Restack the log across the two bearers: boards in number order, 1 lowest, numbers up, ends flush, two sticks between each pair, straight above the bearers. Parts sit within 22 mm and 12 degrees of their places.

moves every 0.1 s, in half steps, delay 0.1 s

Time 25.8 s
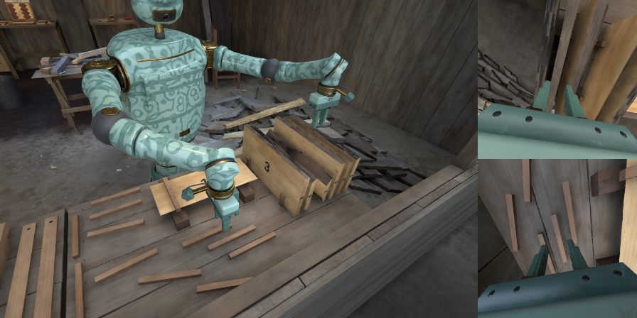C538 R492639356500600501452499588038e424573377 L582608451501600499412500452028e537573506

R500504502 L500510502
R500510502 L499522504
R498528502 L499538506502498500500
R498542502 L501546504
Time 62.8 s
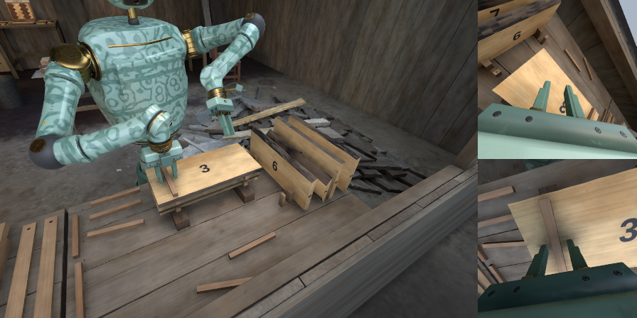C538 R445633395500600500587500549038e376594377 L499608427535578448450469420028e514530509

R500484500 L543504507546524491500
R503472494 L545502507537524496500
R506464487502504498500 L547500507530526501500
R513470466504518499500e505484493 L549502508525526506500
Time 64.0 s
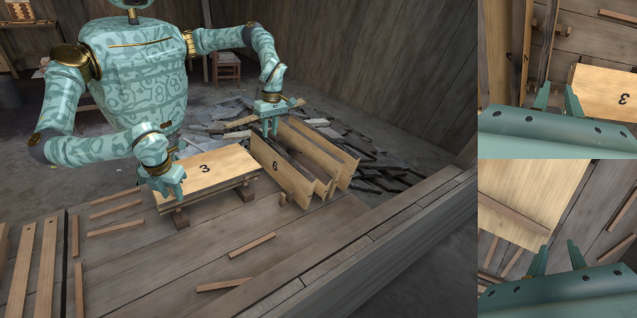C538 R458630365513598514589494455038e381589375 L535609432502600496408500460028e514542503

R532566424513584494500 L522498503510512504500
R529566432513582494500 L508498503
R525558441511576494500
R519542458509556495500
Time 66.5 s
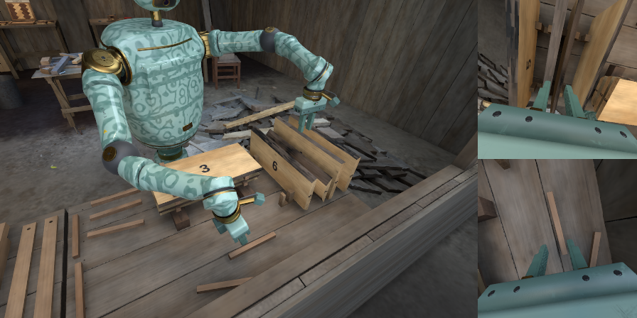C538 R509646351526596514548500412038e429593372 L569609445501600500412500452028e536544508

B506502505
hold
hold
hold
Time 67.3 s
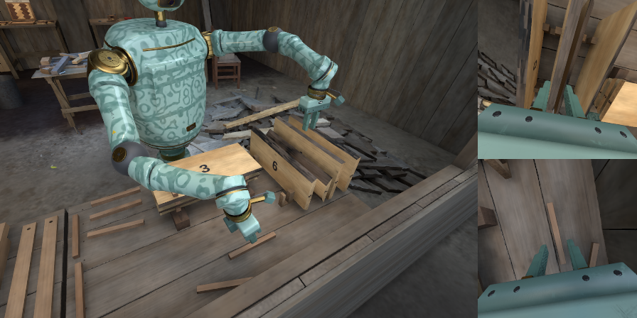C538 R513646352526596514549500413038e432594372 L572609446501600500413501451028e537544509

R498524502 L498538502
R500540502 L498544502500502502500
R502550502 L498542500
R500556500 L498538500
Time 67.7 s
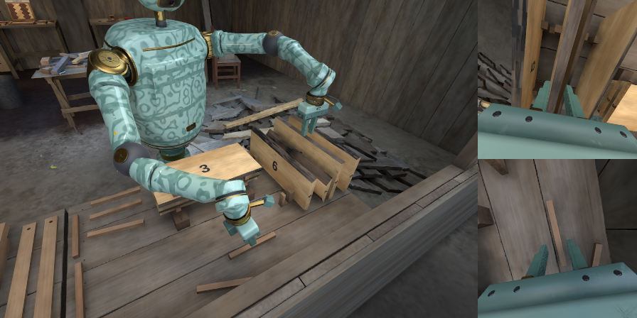C538 R513651352526596514549500413038e432595373 L572616446500600500413500451028e537548509

R498554502 L500532500
R498546500 L500530500
R500530500 L500530500
R500516500 L498530500
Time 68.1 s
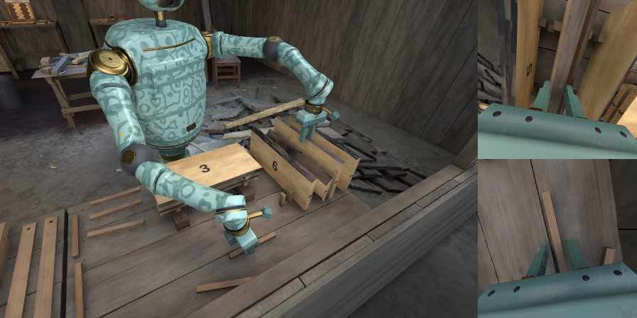C538 R513663352526596515549500413038e435598377 L572625446500600500412500452028e537554507

L498520502e499504496
L498512502
hold
hold
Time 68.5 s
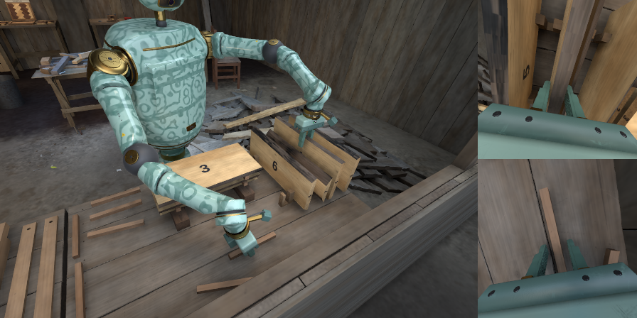C538 R513665352526596514549500413038e435598377 L571628446500600500412500452028e537555507

hold
R500500500500500500462
hold
hold
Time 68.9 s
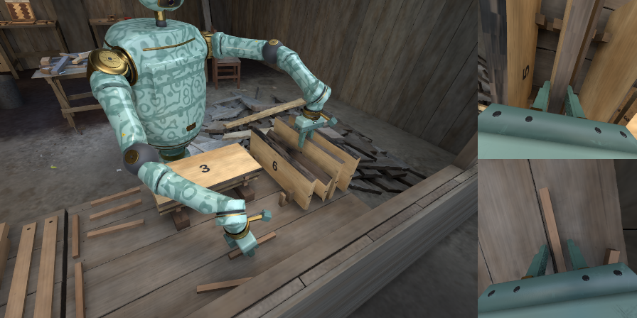C538 R513665352526596514549500413015e436598377 L571629446500600500412500452028e537555507

hold
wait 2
L500500500500500500472
hold
hold
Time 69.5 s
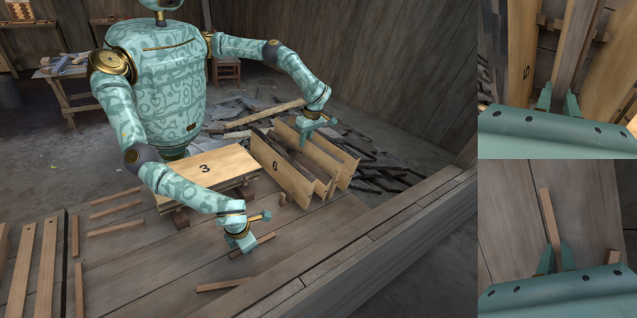C538 R513665352526596514549500413015e436598377 L572629447500600500412500452020e537555507

hold
hold
hold
R498490502 L496488499
R498474502 L494470499
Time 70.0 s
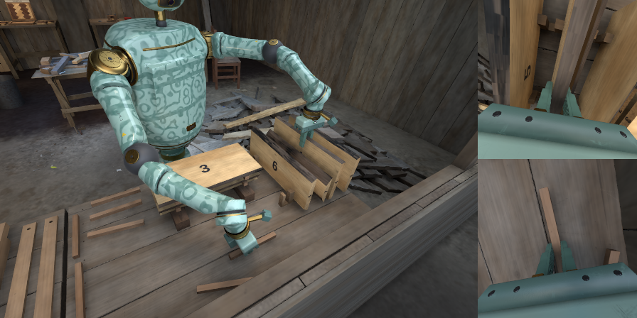C538 R513665352526596514549500413015e435598377 L572629447501600501413501452020e537554507

R498440500 L494432499
R496406499 L494394499
R496382501 L491368503e500434516
R497376508500494500500 L488370512e498426524
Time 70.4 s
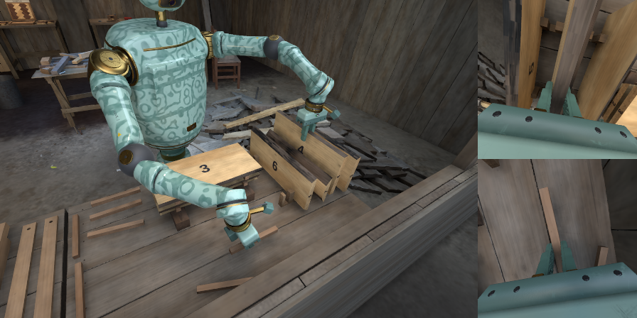C538 R513654352526596514549500413015e432596374 L572618447500600501413501451020e537549508

R496384528500478500500e499474484 L481386531498500500500e501428547
R493400556502460500500e499468482 L474408553e503434569
R490436590502442500500 L468436562e504450578
R484468615500428502500 L466462562e502464575
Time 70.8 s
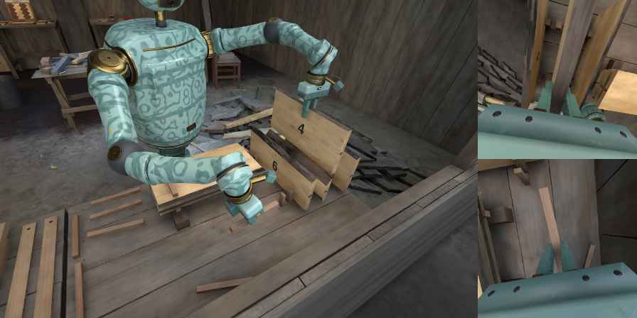C538 R512629359523595518564499424015e430588368 L567595454500600500413500451020e538533521

R484490629500422502500 L475480543
R483498635502420502500 L486488524
R483502635502420502500 L493492509
R481502635502420500500
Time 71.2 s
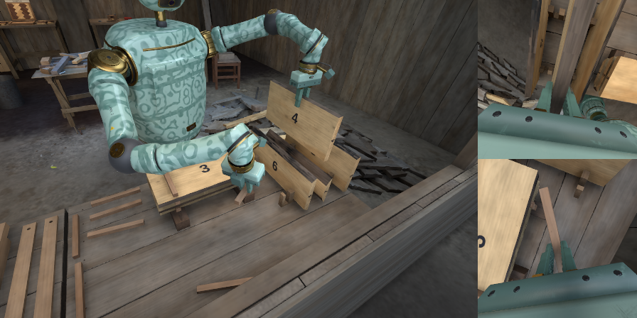C538 R509627386510596527595500468015e434591371 L563593461500600500412500452020e538531529

R483502637502420500500
R481506633502422500500
R484512615500428502500e548516544
R486518589500436500500
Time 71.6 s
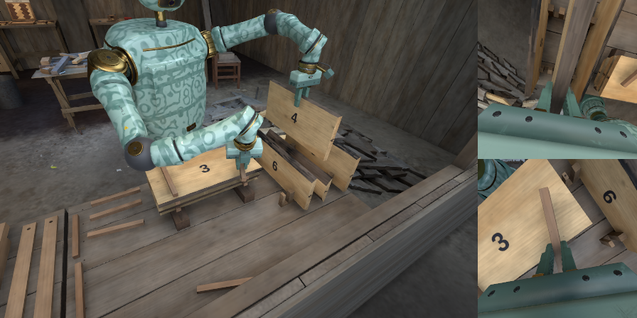C538 R506627409495596529599500517015e440592376 L563592462500600500412500452020e538531529

R491520555502456500500
R494518527502478500500
R496512510500492500500
R498506502500498500523
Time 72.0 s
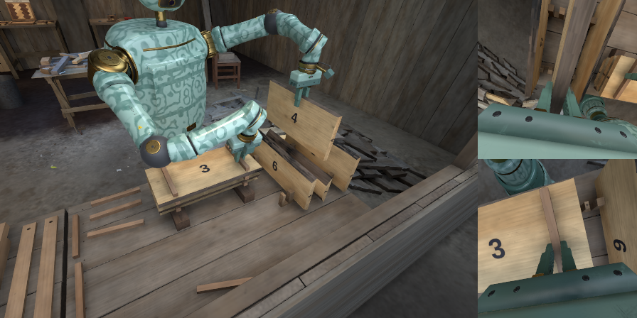C538 R504631422486595526588500548015e446595383 L563592462500600500412500452020e538531529

R498502500
hold
hold
hold
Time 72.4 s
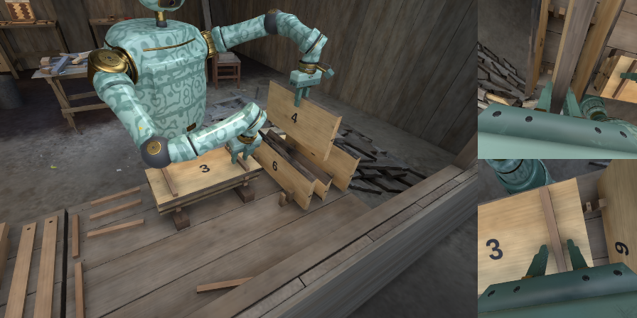C538 R504632422485595526587500549038e446596383 L563592462500600500412500452020e538531529

R498492500
R498482500
R497468495500506500500
R494460485500514498500
R491466456502532498500
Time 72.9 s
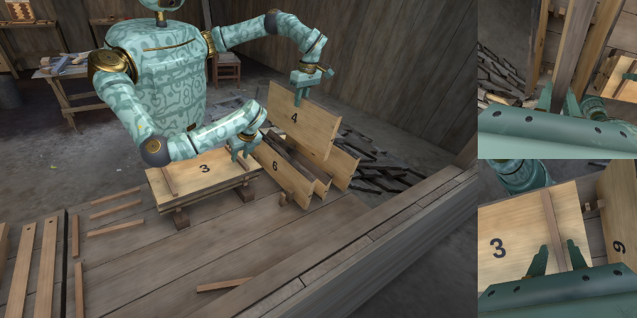C538 R504628422486595526589500546038e445592380 L563592462500600500412500452020e538531529

R487480427504548499500
R483494400504558499500e432504457
R481504388504562499500e423512462
R480516382504564499500
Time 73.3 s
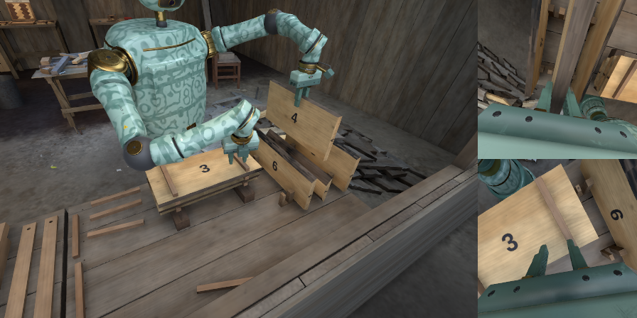C538 R502625405498595532599498514038e433592371 L563592461500600500412500452020e538531529

R479526377505566497500
R479534375503564496500
R479538375502564498500
R479540375504564499500
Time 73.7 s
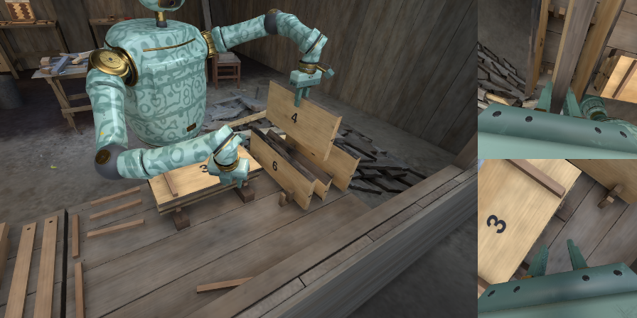C538 R498631380514594532594497467038e418594367 L563592461500600500412500452020e538531529

R479540375503564496500e458512497
R479538375503564496500e467512501
R479538375502564498500
R479540375502566498500
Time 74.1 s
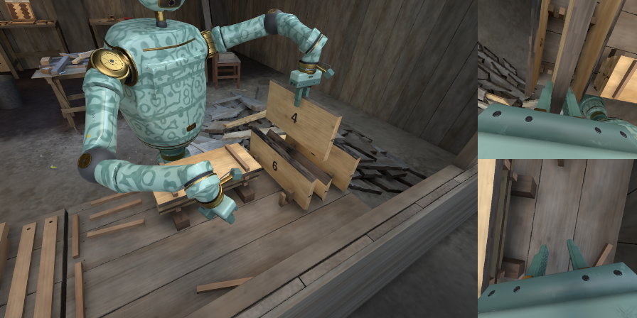C538 R495638357527593526574497433038e412596366 L563592461500600500412500452020e538531529

R479540375503566496500
R481536390503562496500
R484532406502556498500
R491524440502540498500
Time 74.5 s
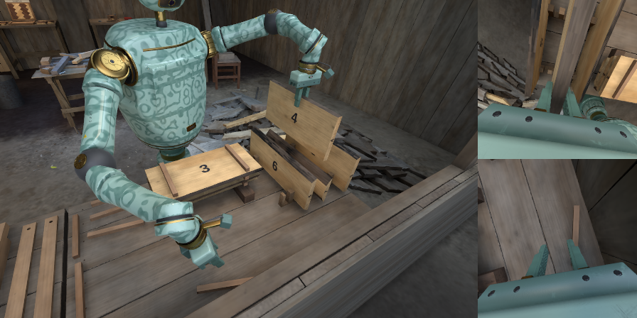C538 R490646331538592514536499407038e411596366 L563592461500600500412500452020e538531529

R497518469500522498500
R500510490498510500500
L498492502
R500500502
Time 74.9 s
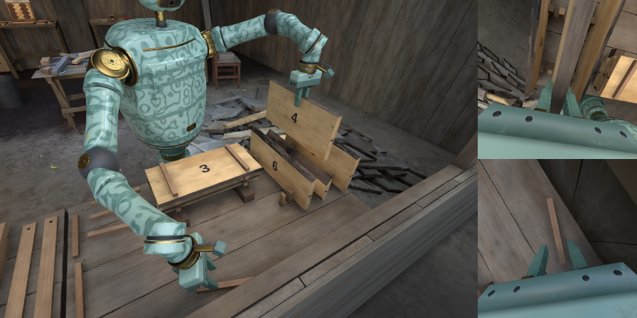C538 R489651322540591507516500401038e413596367 L563592461500600500412500452020e538531529

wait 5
L498492502
hold
hold
R500502502
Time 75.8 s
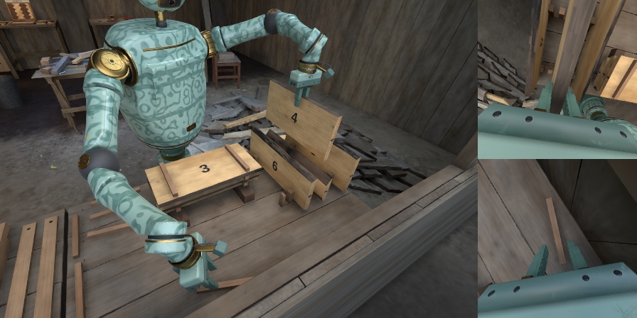C538 R489651322540591506516500401038e413596367 L563592462500600500412500452020e538531529

R500510502
R500528502500498498500
R500544502
R502552502
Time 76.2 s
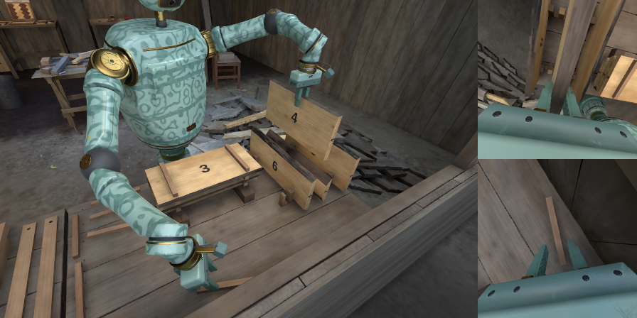C538 R490654323540591507517500401038e414597367 L563592462500600500412500452020e538531529

R500548500
R498534502
R498518500
R498506500
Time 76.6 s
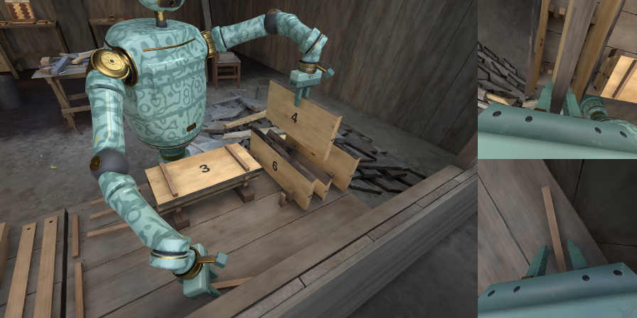C538 R490664323541591507517500401038e418599370 L563592462500600500412500452020e538531529

hold
hold
hold
R498498502500500500462
hold
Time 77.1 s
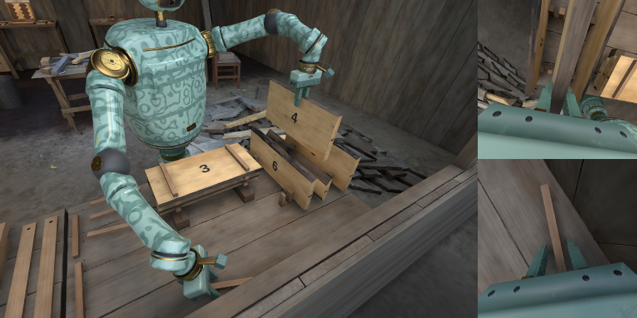C538 R490664323541591507517500401038e418599370 L563592462500600500412500452020e538531529

hold
hold
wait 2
R498492500
R498480502
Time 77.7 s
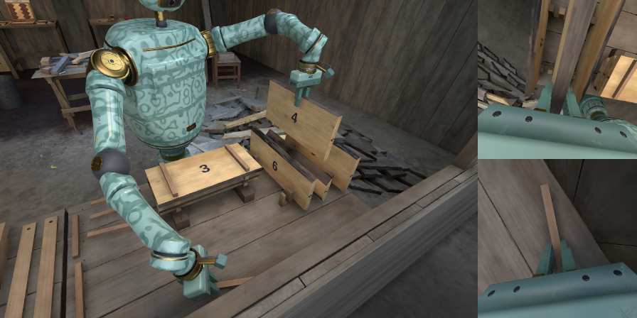C538 R490664323541591507517500401015e418599370 L563592462500600500412500452020e538531529

R497458504500492500500
R497442508500482502500
R496438514496460501500
R495442521493440503500
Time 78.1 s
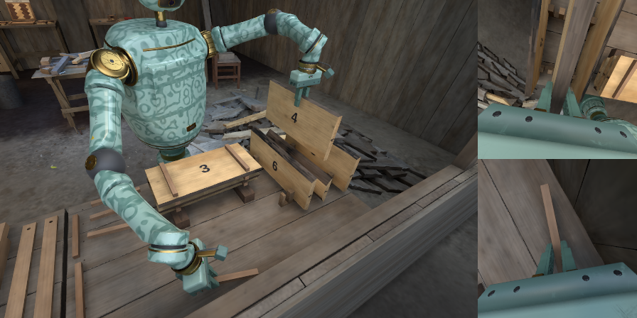C538 R489654324538592511531499405015e416596367 L563592462500600500412500452020e538531529

R493446529493428503500
R491448533493422503500
R490450535493420503500
R489450535493420505500
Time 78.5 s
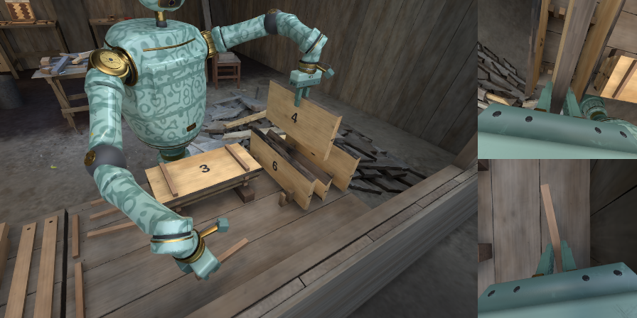C538 R488644330527593524575495435015e419591366 L563592462500600500412500452020e538531529

R489450533493420505500
R489450533495420503500
R489450533499420504500
R487452532501420504500
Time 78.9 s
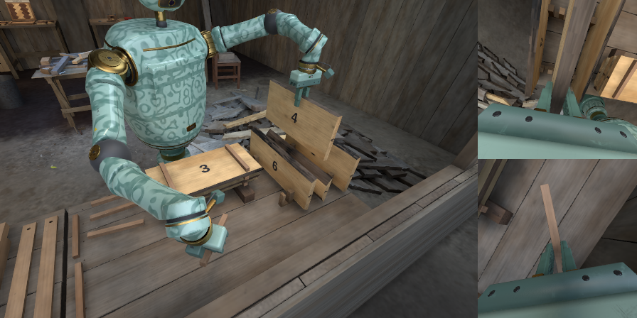C538 R486635336511595530598496479015e423588365 L563592462500600500412500452020e538531529

R487458532505420505500
R487468532507422507500e531464499
R489480533507420507500e525460496
R487490528507422507500e520464499
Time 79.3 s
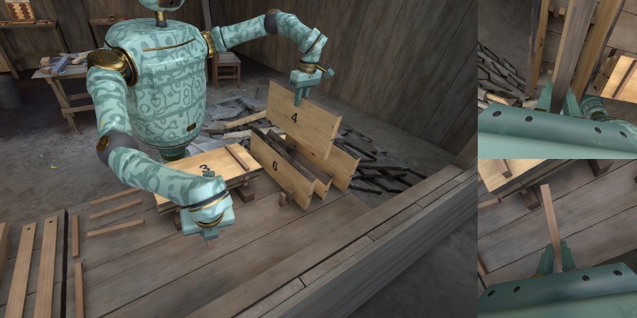C538 R483627343485594532591500542015e430580365 L563592462500600500412500452020e538531529

R488496526507424505500e516470499
R489496521505432505500e512474500
R492498513503452505500e508482501
R495498507504472503500e506490501
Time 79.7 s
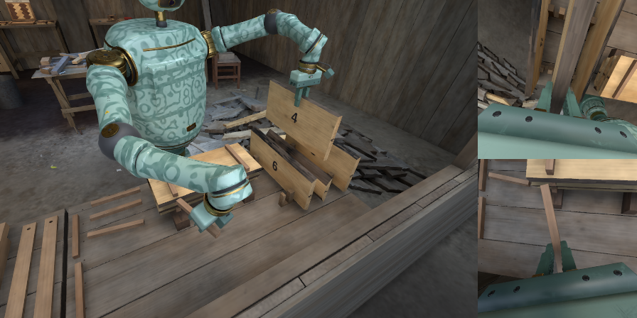C538 R481627347469592525564501577015e433575365 L563592462500600500412500452020e538531529

R495500503502488500500
hold
hold
hold
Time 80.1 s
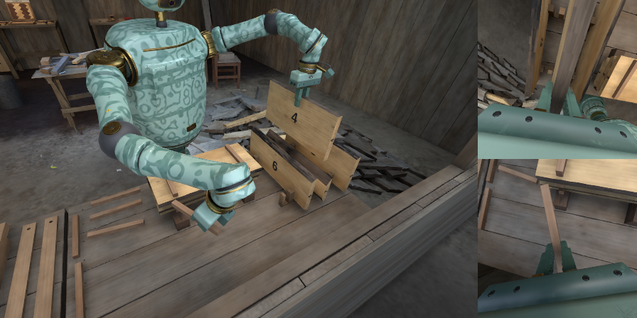C538 R481627347466591523557500582015e433574364 L563592462500600500412500452020e538531529

R500496502 L496492501
R500486502e502484502 L496482501e507514505
R498468502e501466506 L496462501e511526508
R496452501e503452509 L496446501e509522505
R495446503e502448510 L496442501e502508500
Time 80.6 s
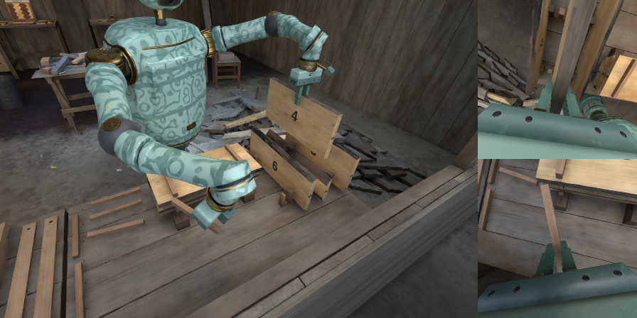C538 R481622347466591524557500582015e434568365 L563588462500600501412500452020e539534530

R498448502e506450511 L498446502e498498498
R498456500e508456513 L498452500e497492495
R498468500e509466518 L498464500e497494493
Re510480516 Le499504494
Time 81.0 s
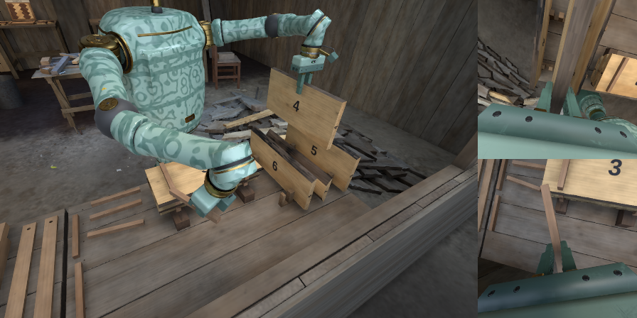C538 R481614347466591524557500582015e435560367 L563579462500600500413500451020e539534529

hold
hold
hold
hold
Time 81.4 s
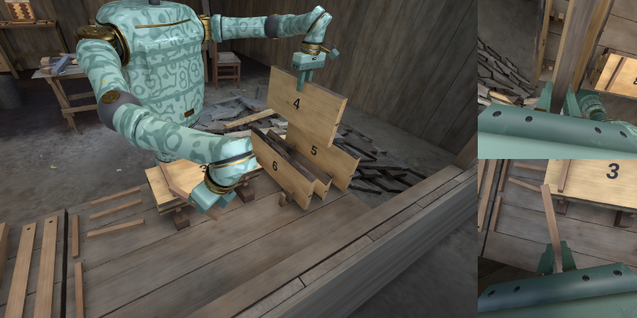C538 R481612347466591523557500582015e436558369 L563577462500600500413500451020e539535528

hold
B498502494
B494507481
B489514464
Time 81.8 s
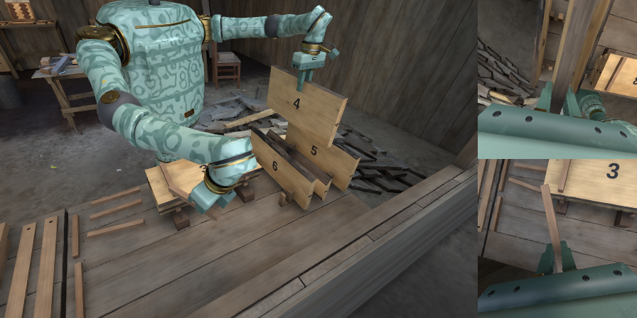C538 R480612347467591524558500581015e433558370 L563577461500600500412500452020e539535527

B485520449
B482524439
B480527431
B479529427
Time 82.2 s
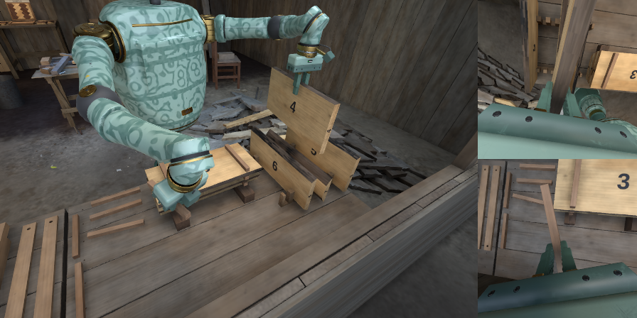C538 R456612350471591529570500572015e412558382 L555577450500600500406500466020e543535519

B479529427
B480527432
B483523440
B486518451
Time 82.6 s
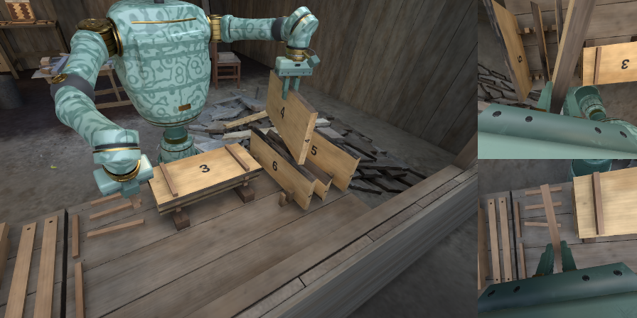C538 R429612359477591533582500558015e394558395 L545577439500600500401500484020e545535510

B490513466
B495507483
hold
hold
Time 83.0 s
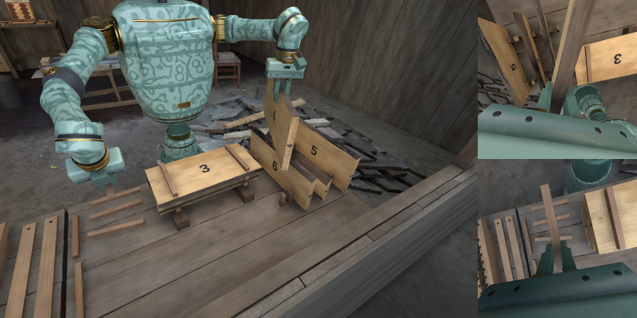C538 R414612366480591536587500548015e383558406 L538577434500600500400500495020e546535504

hold
hold
hold
hold
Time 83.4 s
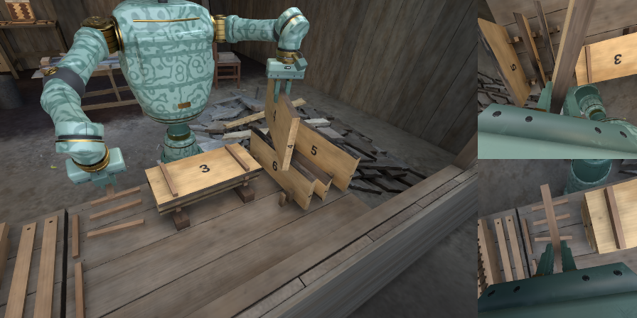C538 R415612366480591536587500549015e384558406 L538577433500600500400500494020e546535504

hold
L496492501500496500500
L490492502500490500500
L475492502500478500500
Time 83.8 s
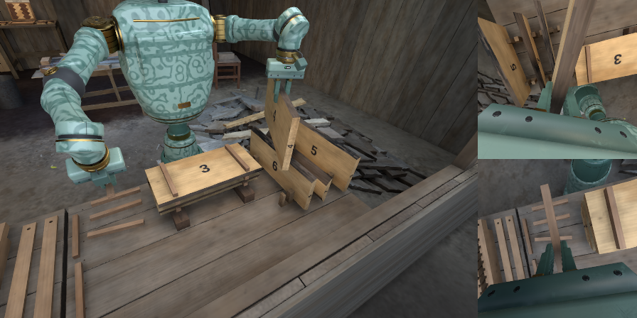C538 R415612366480591536587500549015e383558406 L538577434500600500400500493020e546535504

L459494502500466500500
L445492502499460504500
L435492500496458510500
L429492499493458519500
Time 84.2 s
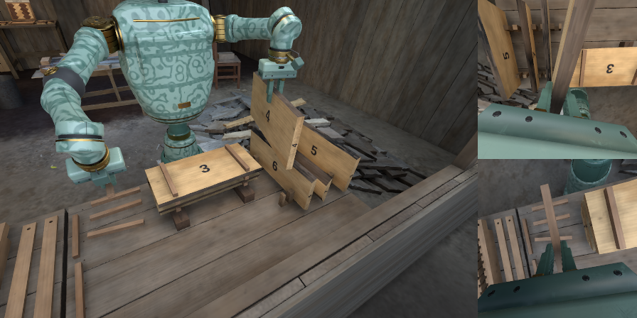C538 R415612366480591536587500549015e383558406 L529577433498600499406498467020e545532503

L425494498488458526500
L425500498483458530500
L425506498481458529500
L427520499479458529500
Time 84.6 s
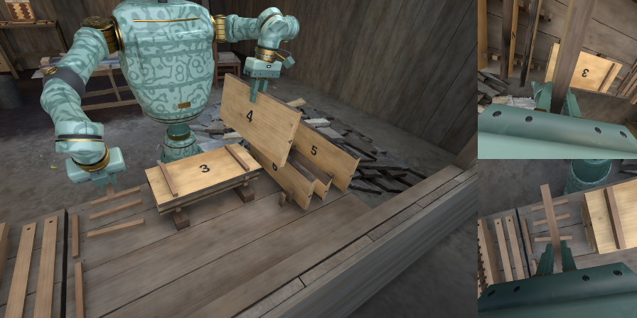C538 R415612366480591536587500549015e383558406 L514578432483597485423477440020e548536508

L432530497478458527500
L434538496476460525500
L436538494474460522500
L440538495473462520500
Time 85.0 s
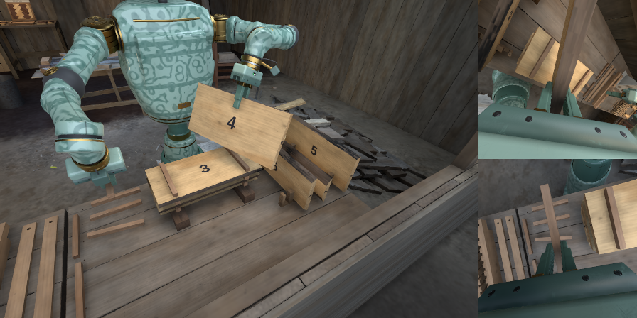C538 R415612366480591536587500549015e383558406 L500586430476589460451454426020e551545513

L446538496473462518500
L452538495471464516500
L457536493470464511500
L461536492470464510500
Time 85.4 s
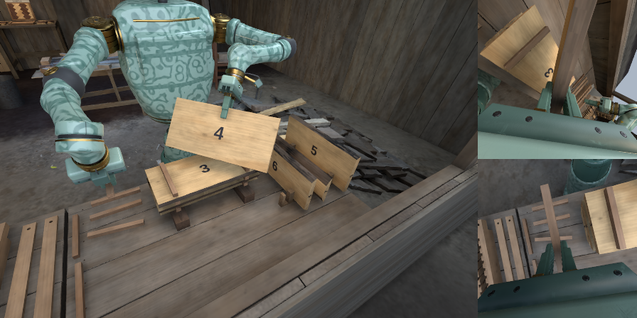C538 R415612366480591536587500549015e383558406 L491594428482577439476436427020e550554514

L463536490469464507500
L465536490465464505500
L465536490464462500500
L467534491464460498500
